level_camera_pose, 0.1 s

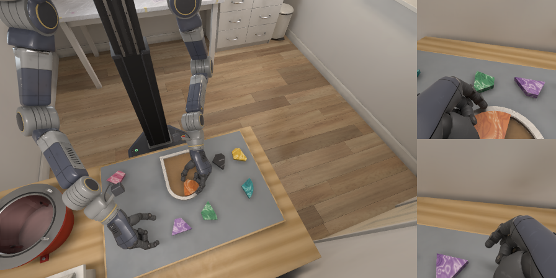R -145 686 90, 62 77 17, 27 0 -96, 38, tips 15 10 125, 15 84 125, 6 43 74, -10 40 66, -22 39 60. L -38 722 250, -39 77 -50, -74 6 67, 40, tips 15 -8 124, 15 -84 125, 6 -43 74, -10 -41 63, -22 -40 57. Base. Camera 763, 3 85 53, 100 -4 0
R464671272562577517527500404038t500500500i500500500m500500500r500500500l500500500 L490680313461577450426506567040t500500500i500500500m500500500r500500500l500500500 B500500500

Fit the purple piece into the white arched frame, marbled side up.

R464671273562577517527500404038m500500499r500500499 L490680313461577450426506567041t500499500r500500502l500500502
